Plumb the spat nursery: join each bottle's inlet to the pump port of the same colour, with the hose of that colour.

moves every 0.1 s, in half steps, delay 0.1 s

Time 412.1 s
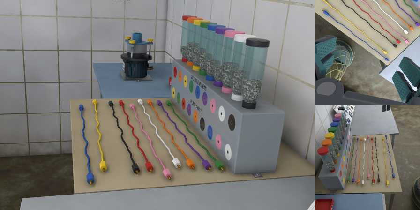C518 R470517534500600500558500418112e429438423

hold
B500500506
B501500520
R499500504 B503500538
R501500508 B504500551
R500500510 B504500558
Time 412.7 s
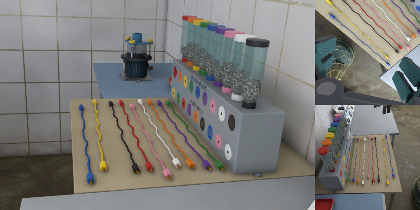C518 R469517549500600500564500423112e435439432

B504500557
B503500547
R496498497 B502500532
R499500496
R501500494
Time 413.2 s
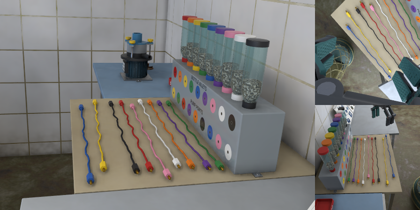C518 R462517581500600500576500435112e449438462

R499498494
hold
hold
hold
hold
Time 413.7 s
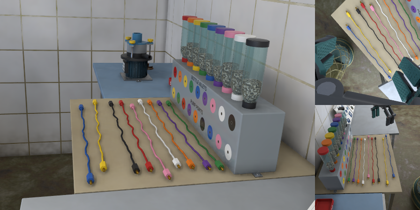C518 R462517580500600500576500435112e449438462

R500502500
R507512507500496500500
R514526514500492500500
R529548523500484500500
R540568531502478500500e524526536
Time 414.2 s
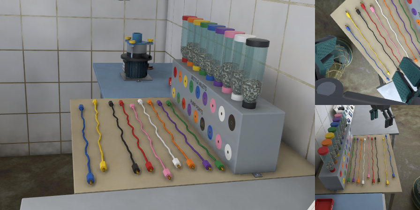C518 R464521582500600500579500438112e450439464

R545578536502474498500e530534541
R547580536502472498500
R546580538502472498500
R546580538502474498460
R548582538504474499460e527542547
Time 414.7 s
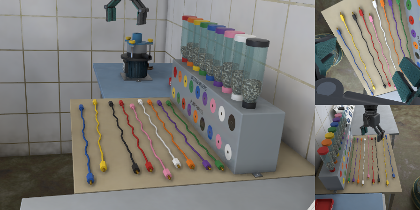C518 R477542591500600501591501460112e457446476

R548582538504472499460e527548547
R549582536502472498461e523544548
R549582536502472498500e520542552
R546580538504474499500e520546552
R546580538504474499500e518550552
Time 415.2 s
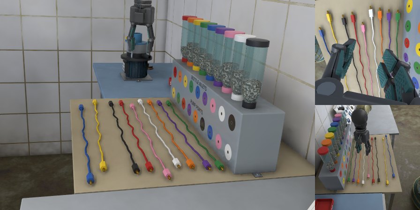C518 R490565601499600502599501484055e463458491

R548582538504472499500e518556554
R548582538502472498500e515556555
R546580538503474496500e513558555
R545582538503474496500
R543580535504472499500
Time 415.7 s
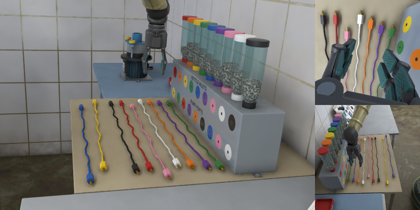C518 R503587611499600504600501510055e468473507

R540578531504474499500
R531578521502484498500
R516576515502492498500e503554533
R507564507e503546519
R502548502e502532512
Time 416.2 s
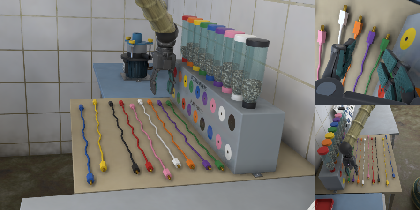C518 R512608617498600505597501526055e469489519

R498524502
hold
hold
R500498500
R500500500500500500469
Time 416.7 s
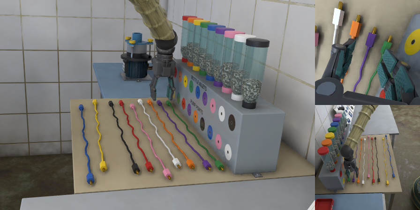C518 R512613617499600505597500525055e469493521

R500510500
R498518498
R498526498500502500500
R498526498
R498526500
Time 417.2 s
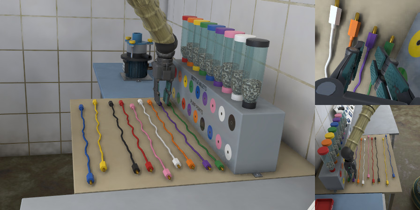C518 R512618617498600505597500525024e469495522

R500522500
R500514500
hold
hold
R498500502500500500490
hold
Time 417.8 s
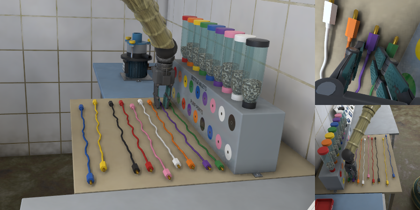C518 R512622617498600506597500525024e469497523

hold
hold
R500496500
R500480500
R498462498500502500500e501476484
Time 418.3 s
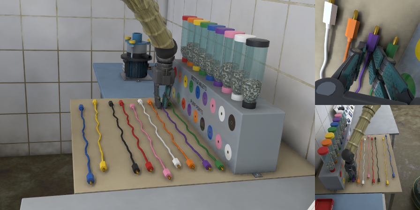C518 R512621617498600505597500525017e469497523

R492450485500510500500e503466468
R485448469500522500490e503454456
R479454454500530500500e503450446
R479466444498534500500e503460444
R483478444498534502500
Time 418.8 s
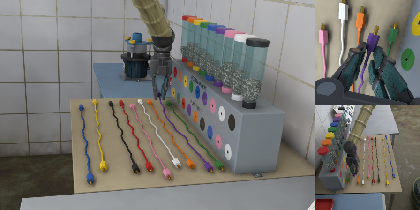C518 R509609609500600506600499507017e470487514

R486488451498534502500
R491494456500536502500
R492494460500536500500
R494494461500536500500
R495496459498536500500e499486471
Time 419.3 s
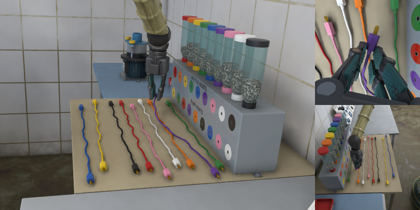C518 R506607596502600506597500474016e470480502

R494498463498536500500
R496500465500536500500
R497498467500536500500
R495498467500536502500
R495498467498534502500e497490479
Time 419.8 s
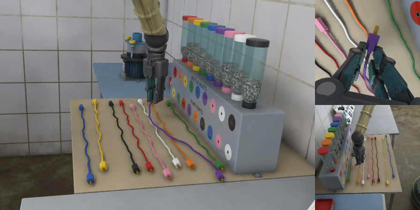C518 R505607587503600505584500446016e469475495

R495500467498534500500e498492477
R495502467500536500500
R497502469500536500500
R497502469498536500500
R500502476498536500500
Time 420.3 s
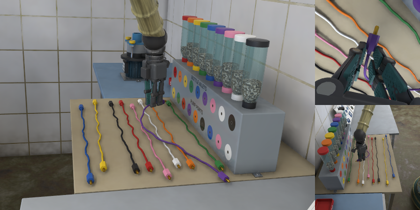C518 R504607577505600503558500419016e468472490

R511504482500536500500e499500492
R528506488500534500500
R550512502500532500500
R564516515500528500500
R556520515500518500500
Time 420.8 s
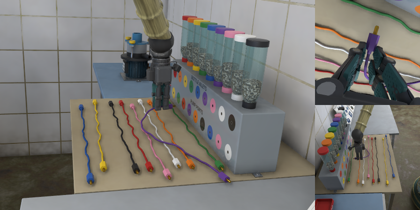C518 R512609574505600502530500405016e468473491

R537520508500508498500
R516512503
R504502501
hold
hold
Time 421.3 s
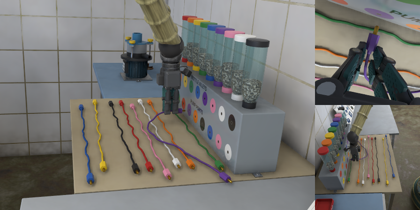C518 R520613576506600501524500403016e469477496

hold
hold
R498496502
hold
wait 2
R502498502500502500500
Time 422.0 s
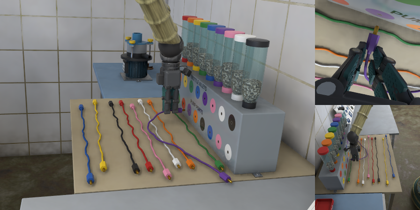C518 R519613576506600501524500403016e469477496

R505498505e502508500
R509498508
R509498506500502498500
R509496506
R508498503
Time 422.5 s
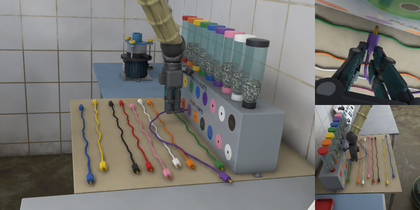C518 R522613577506600501523500403016e470478497

R508498503
R510498504
R512498504500500498500
R510500504501500496500
R512500504501500496500
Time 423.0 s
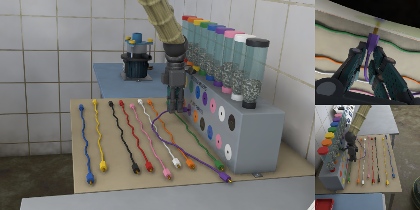C518 R524612578507600502523500403017e470479498

R517500505501500494500
R519500505501500492500
R520498503
R525498506
R529498507
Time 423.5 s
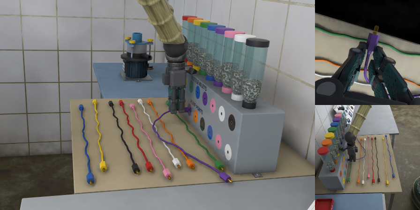C518 R526613578508600502523500403016e470479500

hold
R524498504
hold
hold
R512498502
R506500503
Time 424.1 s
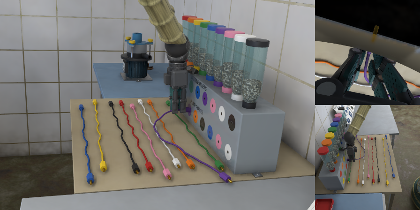C518 R527613579508600502523500403016e470480500

R502500502
R502498500501500496513
R500498500
hold
hold
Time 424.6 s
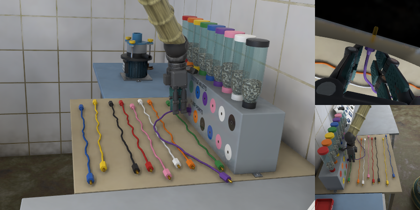C518 R527613579511599502523500403030e470478500

R498496500
R490482498e499492484
R481466493500502500500
R465456478502506500500
R458456459502512500500
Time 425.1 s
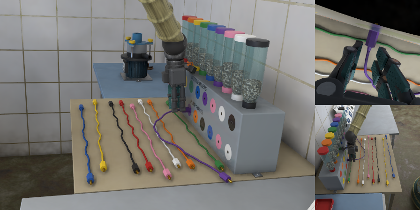C518 R525609578511599502522500403030e469476497

R475472431500522500500e489470431
R499490409500530502500
R513502397502536502500
R517502395502536502500
R515500397502536502500e487502421
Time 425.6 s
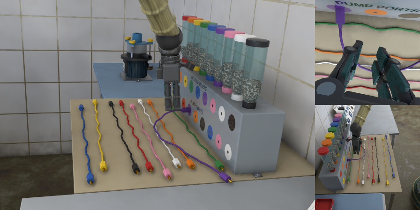C518 R521604558511599502500502400030e466469479

R514500399502536502540e486508423
R516500401500536500500e484510424
R522502402500536500500e484516426
R524504401502536500500
R527502399502536502500
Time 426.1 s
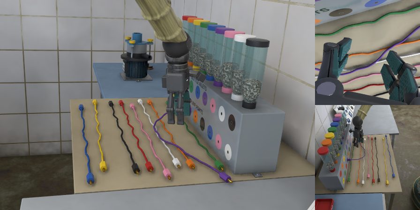C518 R526604531510599500467504406069e462471457

R528500401500536502500e481518440
R530500406500536500500e481518444
R532500406500536500500e482522448
R532500406500536500500e483520455
R534500406500536500500e484520461
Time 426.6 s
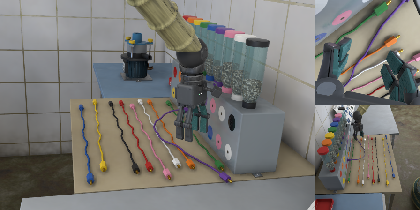C518 R535606503508600499437505423070e456476440

R533498410500536500500e487522467
R527502419500534500500e492526474
R521508431500530500500e499536482
R509520457500518500500e504546488
R499528484e507552495
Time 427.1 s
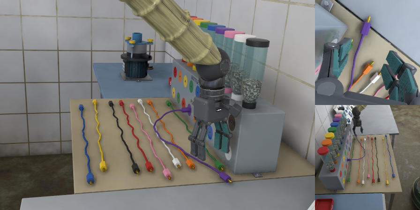C518 R545608479507600499415505447070e452479431

R494516499e508546499
Re508542499
hold
hold
R490488525498500502460
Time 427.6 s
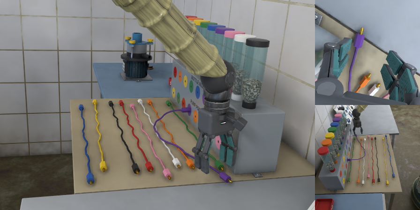C518 R546614474506600498414505450070e452479431

R500490536499500506460e525574520
R502494539501500508460e528580525
R508486540505502507474
R514470537
R510472528
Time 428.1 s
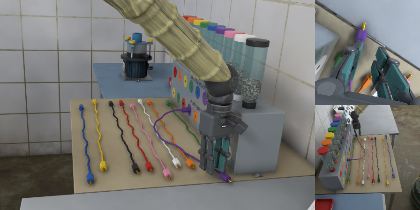C518 R547617478499600496413498450028e455485434

R505480521
R505484517
R505488517
R507494521
R499500494502500500500e508540503 B500500500
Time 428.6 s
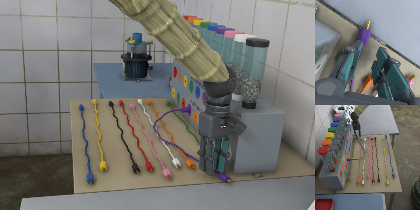C518 R545619479502600493414498450030e457484437

hold
R508532465
hold
R507522485
R494500497498500500503
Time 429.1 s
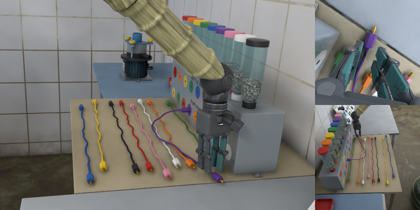C518 R546619478502600494414499450028e458489438

hold
hold
hold
hold
hold
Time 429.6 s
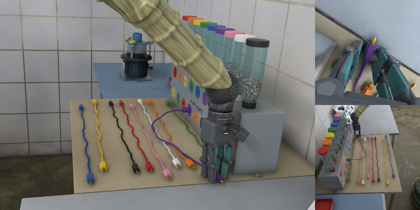C518 R548622476502600494414498450031e456486435

R467464519497500495500e506528503 B500500500
R502466527505496497500e514542512 B500500500
R557466509504498499504 B500500502
R560478504
hold
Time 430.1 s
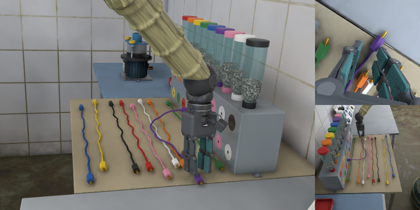C518 R539617478505599489413499451035e454482433

R503518480
R506514479
R507496483e501502496
R506476491e499480494
R501460496e500462498
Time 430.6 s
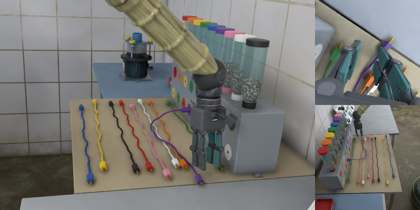C518 R542614478505599490414499450035e456486435

R496450499e500456500
R493452505e500462500
R490454511e502470502
R486462510e507478507
Re508492511
